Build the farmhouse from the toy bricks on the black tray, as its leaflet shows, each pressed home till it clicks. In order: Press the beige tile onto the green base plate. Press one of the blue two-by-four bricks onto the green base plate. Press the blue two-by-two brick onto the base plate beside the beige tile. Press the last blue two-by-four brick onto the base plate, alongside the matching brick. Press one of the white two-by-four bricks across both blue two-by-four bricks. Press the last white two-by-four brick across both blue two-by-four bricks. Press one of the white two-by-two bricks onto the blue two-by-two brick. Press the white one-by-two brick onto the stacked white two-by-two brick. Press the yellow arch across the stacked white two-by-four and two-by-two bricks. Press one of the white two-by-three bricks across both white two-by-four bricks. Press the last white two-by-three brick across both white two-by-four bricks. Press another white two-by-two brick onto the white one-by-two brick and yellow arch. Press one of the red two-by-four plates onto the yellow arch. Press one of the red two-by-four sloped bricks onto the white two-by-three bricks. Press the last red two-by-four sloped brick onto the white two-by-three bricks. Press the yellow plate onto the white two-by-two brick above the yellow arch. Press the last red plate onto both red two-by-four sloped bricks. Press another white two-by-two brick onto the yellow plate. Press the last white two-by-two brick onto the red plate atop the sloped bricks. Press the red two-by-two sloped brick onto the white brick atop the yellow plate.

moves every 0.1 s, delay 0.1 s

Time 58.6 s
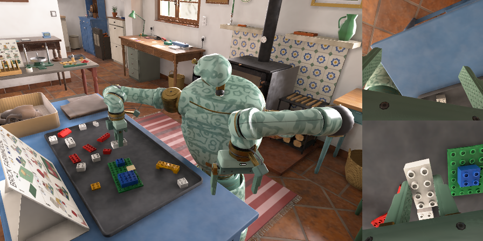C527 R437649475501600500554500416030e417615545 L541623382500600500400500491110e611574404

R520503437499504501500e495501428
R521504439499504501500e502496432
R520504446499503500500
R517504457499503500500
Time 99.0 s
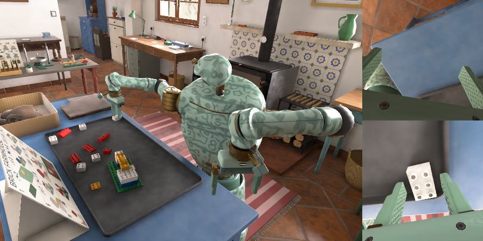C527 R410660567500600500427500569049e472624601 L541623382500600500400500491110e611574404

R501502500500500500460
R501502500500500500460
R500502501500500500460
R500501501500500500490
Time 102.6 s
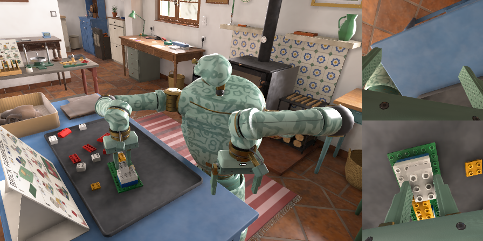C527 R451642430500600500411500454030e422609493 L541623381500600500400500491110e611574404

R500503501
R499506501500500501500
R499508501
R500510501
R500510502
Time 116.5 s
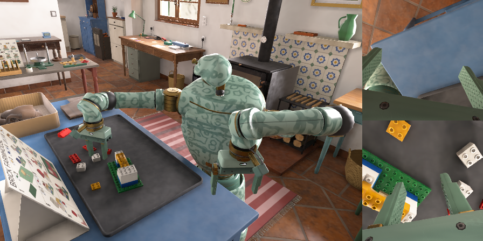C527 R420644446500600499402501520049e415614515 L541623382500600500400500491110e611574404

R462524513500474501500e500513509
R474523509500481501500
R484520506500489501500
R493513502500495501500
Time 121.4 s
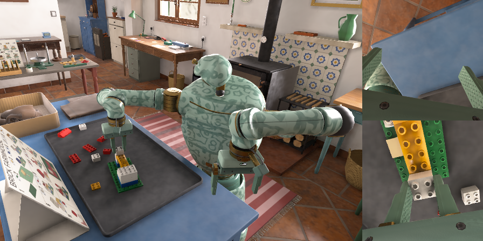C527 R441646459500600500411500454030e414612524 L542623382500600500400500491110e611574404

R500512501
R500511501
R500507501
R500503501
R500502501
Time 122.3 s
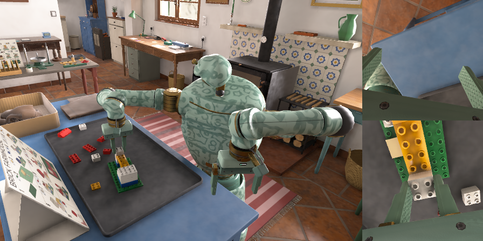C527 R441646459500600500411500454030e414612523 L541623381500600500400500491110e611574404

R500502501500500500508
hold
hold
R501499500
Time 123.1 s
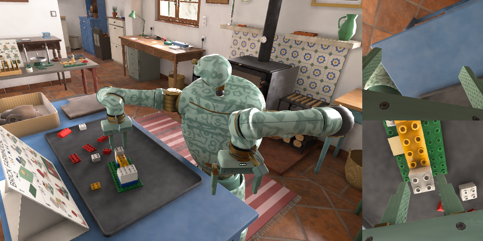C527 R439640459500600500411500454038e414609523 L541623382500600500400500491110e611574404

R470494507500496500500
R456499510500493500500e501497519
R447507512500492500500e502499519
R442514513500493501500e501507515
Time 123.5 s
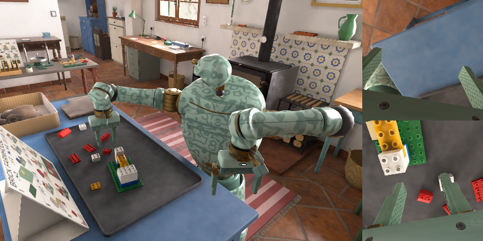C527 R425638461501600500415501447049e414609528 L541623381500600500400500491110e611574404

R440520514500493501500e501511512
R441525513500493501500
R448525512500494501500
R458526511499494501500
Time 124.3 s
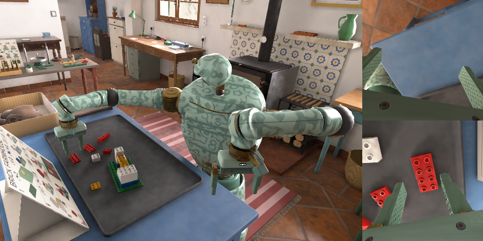C527 R389656468500600500424500435049e415617534 L541623382500600500400500491110e611574404

hold
R500501501500500500500
hold
hold
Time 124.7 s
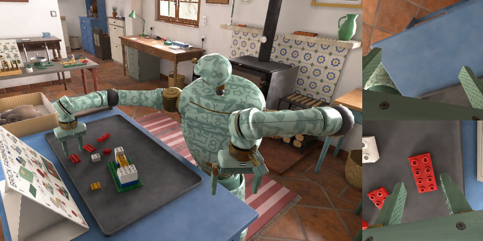C527 R389656468500600500424500434049e415617534 L541623382500600500400500491110e611574404

R500505499
R500510498
R500514498
R500515500
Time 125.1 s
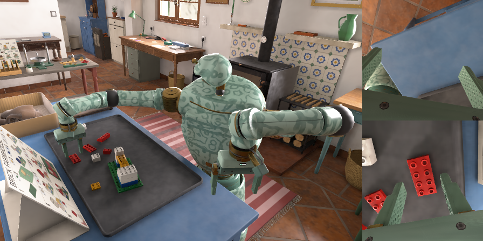C527 R389659467500600500424500434049e415618533 L541623381500600500400500491110e611574404

R500512501
R501508501
R501505500
R500503500500500500460
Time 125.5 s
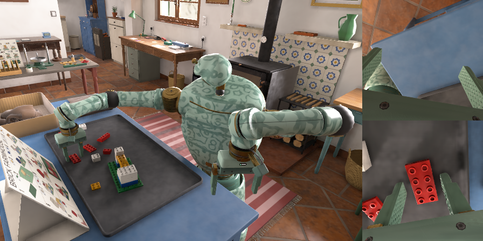C527 R389663467500600500424500434049e415619534 L541623382500600500400500491110e611574404

R500501501500499500460
R500501501500500500460
R500501500500500500490
R501501500500500500490
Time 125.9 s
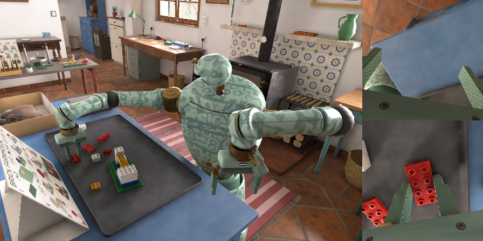C527 R388663467500600500425500434031e415619534 L541623382500600500400500491110e611574404

R501499501500500500490
R501494501
R506483498499501500500
R514472495499502500500
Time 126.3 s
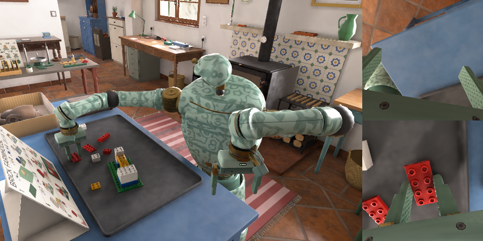C527 R389661467500600500425500434031e415619534 L541623382500600500400500491110e611574404

R528467490500503500500
R539467485501505500500
R548470482501506500500
R552473481500506499500
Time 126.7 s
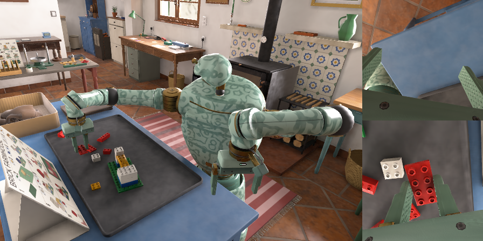C527 R402647462499600500421499439031e415615532 L541623382500600500400500491110e611574404

R554477480500506499500
R555482480500506499500
R555489480500506499500
R553495480500506499500
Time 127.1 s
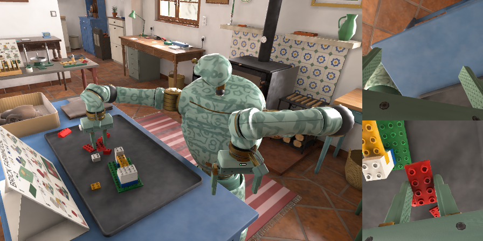C527 R428637454499600500415499448031e415607522 L541623381500600500400500491110e611574404

R547501482500505499500
R539505486500504499500
R527508491500503499500
R516509494500502499500
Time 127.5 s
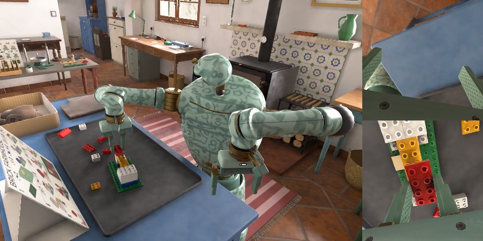C527 R444638448499600500412499453031e416604512 L541623381500600500400500491110e611574404

R508507497
R503503500
hold
hold
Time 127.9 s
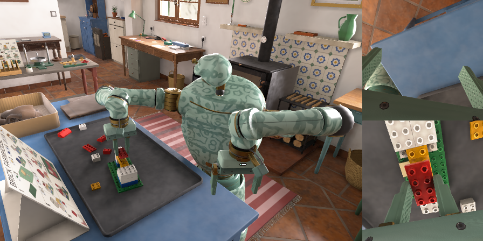C527 R446640448500600500411500454031e416605511 L541623381500600500400500491110e611574404

R500503501499501501500
R499506502
R499508502500500501500
R500510501
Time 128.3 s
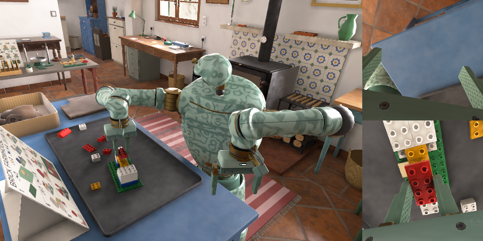C527 R446642448499600500411499454031e416606512 L541623382500600500400500491110e611574404

R500511501
R500510501
R500507501
R500505501
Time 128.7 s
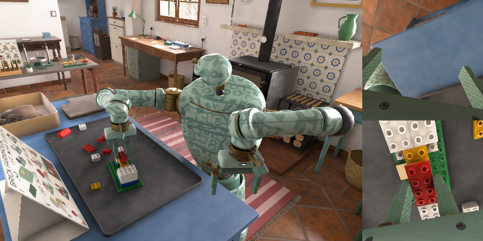C527 R446645448499600500411499454031e416608512 L541623382500600500400500491110e611574404

R500505501
R500505501
R500508501
R500511501
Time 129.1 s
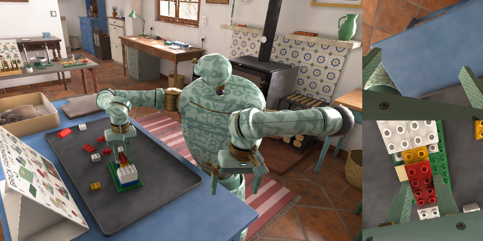C527 R446647448499600499411499454031e416609513 L541623382500600500400500491110e611574404

R500514501
R500517501
R500515501
R500514501
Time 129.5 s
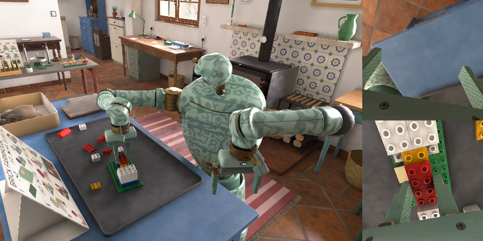C527 R446648448498600499411498454031e416610513 L542623382500600500400500491110e611574404

R500508501
R500503501
R500501501
hold
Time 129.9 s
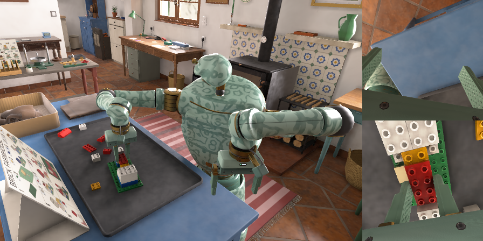C527 R446648448499600499411498454031e416610513 L541624381500600500400500491110e611574404

hold
hold
R501501501501501500510
R501501501501501500508
hold
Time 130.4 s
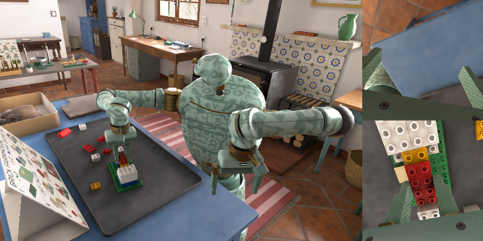C527 R446648448499600499411498455036e416609513 L541623381500600500400500491110e611574404

R500501500500500500500
R500500500
R500495501
R499488502
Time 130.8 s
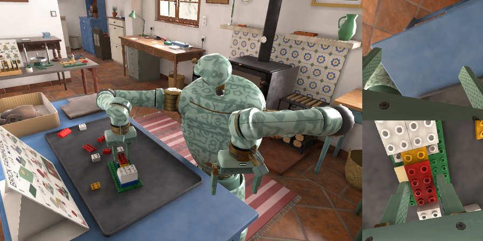C527 R446647449499600500411499455039e416609513 L541623381500600500400500491110e611574404

R495480505500498500500
R488476511500495500540
R475479522500492500500
R463486532500489500500
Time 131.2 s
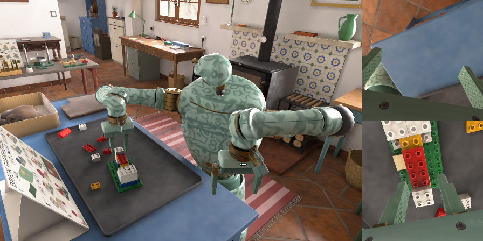C527 R442638452499600499413499450057e416605515 L541623381500600500400500491110e611574404

R455492540500487500500
R451498543501487500500
R449503544501487500500
R449507544501487501500
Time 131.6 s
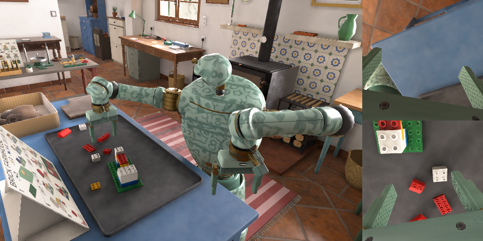C527 R419635469500600499425499433079e415608538 L541623382500600500400500491110e611574404

R449511544501487501500
R449513544501487501500
R449516544500487501500
R449518544500487500500
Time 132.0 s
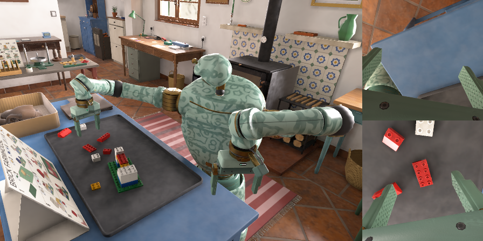C527 R399639485500600499438499422079e418610549 L541623382500600500400500491110e611574404

R449519545501487500500
R449520545501487501500
R449520544501487501500
R450520543500488501500
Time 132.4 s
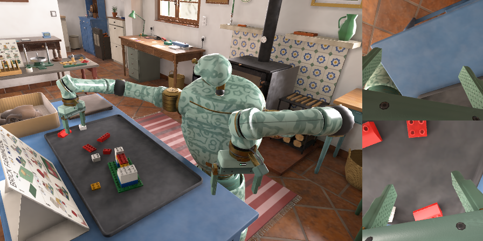C527 R376646502501600499454500411079e421611557 L541623382500600500400500491110e611574404

R456519538500488502500
R465518531501489502500
R476517521501492501500
R485515513501496501500
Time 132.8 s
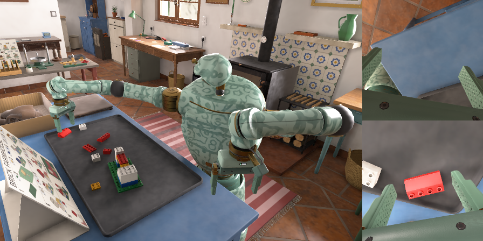C527 R358654517502600499471500404079e419612553 L541623382500600500400500491110e611574404

R492509506
hold
R500501501
hold
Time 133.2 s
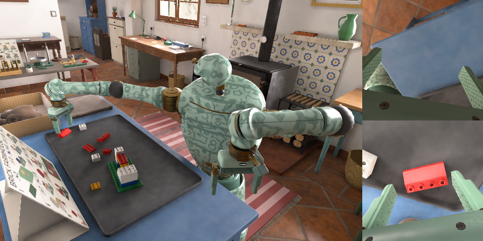C527 R356656518501600500472500404079e419613552 L541623382500600500400500491110e611574404

R500502500
R499505498500499501500
R499509497
R500513499
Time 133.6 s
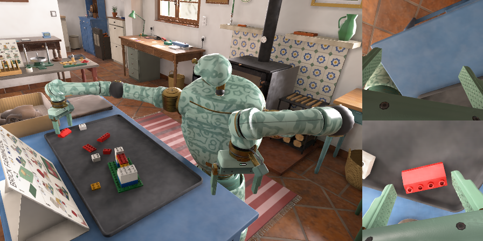C527 R355657518500600500473500404079e419613552 L541623382500600500400500491110e611574404

R500514500
R500510500
R501506500500500500460
R501503500500500500460
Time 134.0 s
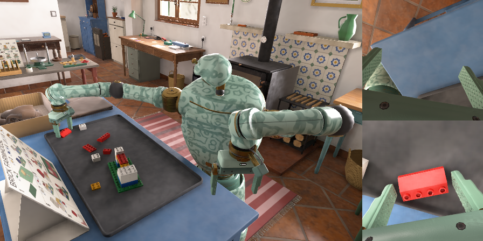C527 R355662517500600500473500404079e419613552 L541623382500600500400500491110e611574404

R500502501500500500460
R500501501500500500490
R500501500500500500490
R500499500500500500490
R501496499
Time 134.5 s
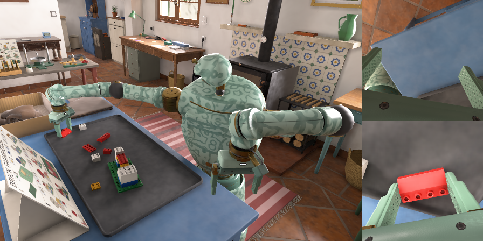C527 R355662518500600500473500404062e419613552 L541623382500600500400500491110e611574404

R506490496500502500500
R512485490500504500500
R523482479500506500500
R533482469500509500500
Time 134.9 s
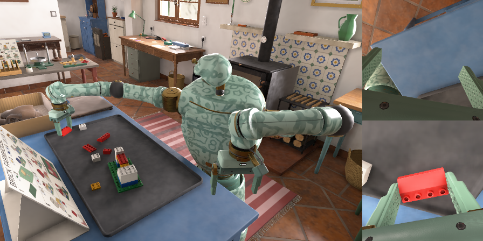C527 R358658515500600500470500405062e419613553 L541623382500600500400500491110e611574404

R541482463500510499500
R544483459499510499500
R545484457499510499500
R546484457499511499500
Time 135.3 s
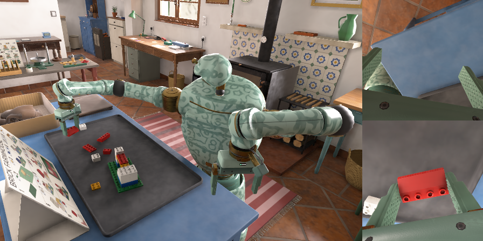C527 R374650501499600500457500410062e420612556 L541623382500600500400500491110e611574404

R546485457500511498500
R545486457500511498500e491496476 Le500498502
R545488457500510499500
R546488457500510500500
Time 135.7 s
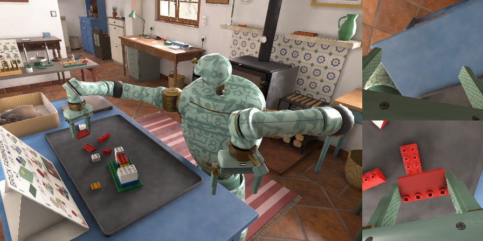C527 R394643483500600500443500418062e418611549 L541623382500600500400500491110e611574404

R546490457500510499500
R546491457499511499500
R546493456499511499500
R546495457499510499500
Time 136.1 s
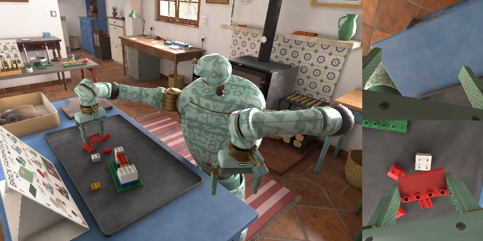C527 R414638466499600500431500428062e415608535 L541623381500600500400500491110e611574404

R546498457500510499500
R546501457499510499500
R546505457499511499500
R545507458499511499500
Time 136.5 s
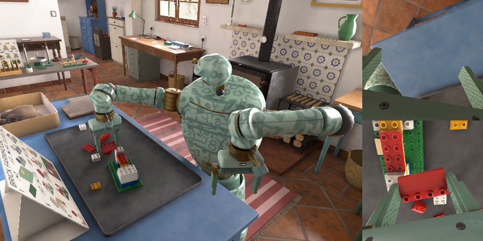C527 R434636449499600500421500439062e416604515 L541623381500600500400500491110e611574404

R539509463499509500500
R532511470499508500500
R522512480499506499500
R513512487499504499500
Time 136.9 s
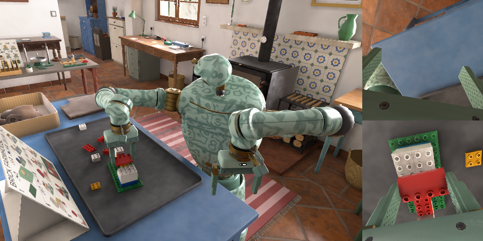C527 R452640434499600500413499451062e421601498 L541623381500600500400500491110e611574404

R506508494
hold
hold
hold
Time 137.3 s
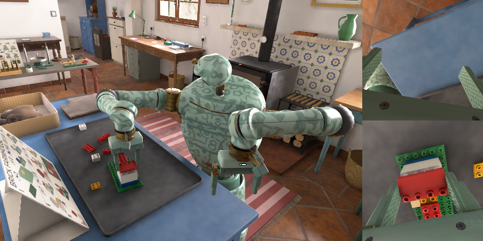C527 R455643430500600500411500454062e422603494 L541623381500600500400500491110e611574404

R501503501501500501500
R500505501
R500505501501500501500
R500505501
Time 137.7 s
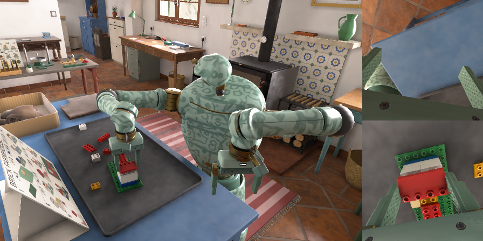C527 R455644431499600501411499454062e422603494 L541623381500600500400500491110e611574404

R501505500
R501505500
R500508501
R500512501
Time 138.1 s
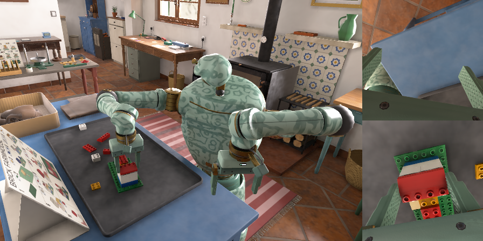C527 R455645431499600501411499454062e422603493 L541623381500600500400500491110e611574404

R500515501
R500517501
R500516501
R500515501
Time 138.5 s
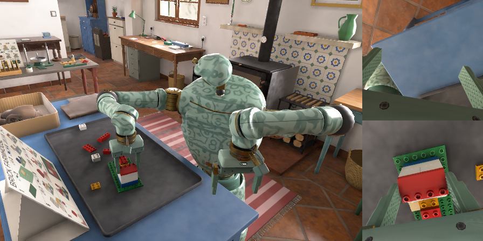C527 R455646431499600500411499454062e422604493 L542623382500600500400500491110e611574404

R500509501
R500503501
R500502501
hold
hold
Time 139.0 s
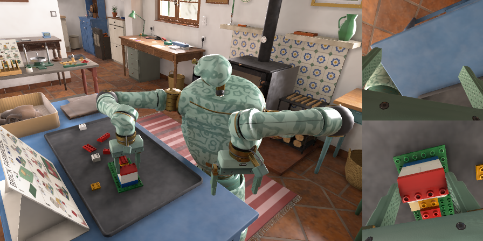C527 R455646431499600501411499454062e422604493 L541624381500600500400500491110e611574404

hold
R500502501501500500510
R500502501501500500508
R500499501
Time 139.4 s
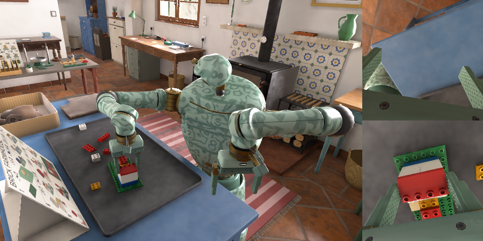C527 R455646431499600501411499454072e422604493 L541623382500600500400500491110e611574404

R501490501
R500482501
R497481507499498500500
R493485515499496500511
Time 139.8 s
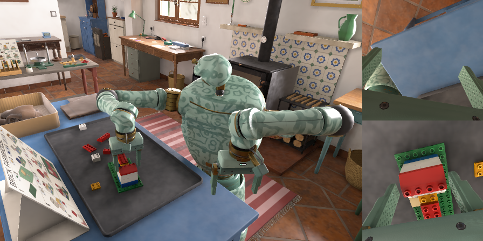C527 R455642431499600501411500454070e422601493 L541623381500600500400500491110e611574404

R485489529500493500500
R478493541500490500500
R473497550500488500500
R471501555501487500500
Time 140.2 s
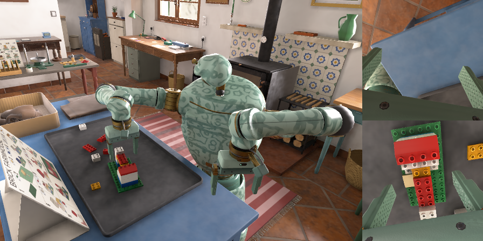C527 R449637442499600500416499446081e418600505 L541623381500600500400500491110e611574404

R471505556501487500500
R471508556501487500500
R470512557501488500500
R470515557501488500500
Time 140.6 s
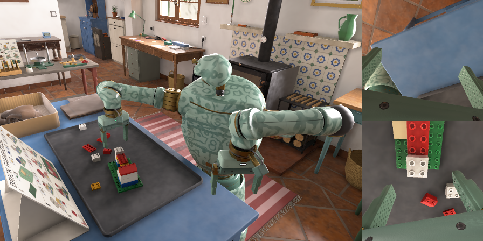C527 R435638464499600499428499430081e415605531 L541623381500600500400500491110e611574404

R470518557501488500500
R470519557501487500500
R470521557501487500500
R471521556501488501500
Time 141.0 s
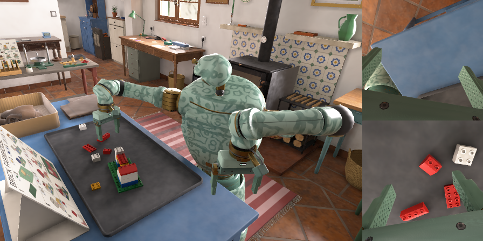C527 R420645490500600499444499417081e424613563 L541623382500600500400500491110e611574404

R474521549501489501500
R479520540501490500500e521513527
R485519528501493500500
R491516517501496500500
